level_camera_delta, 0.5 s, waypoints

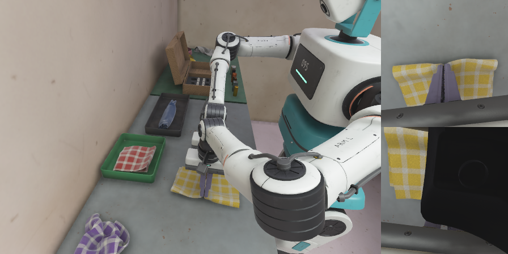R 90 608 559, 0 100 0, -99 0 16, 10. L 71 591 453, 0 100 0, -99 0 16, 3. Base. Camera 624, 2 58 81, 100 -4 0

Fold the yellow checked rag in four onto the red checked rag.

R500485500500500500495 L500498500500500500497 B500500500
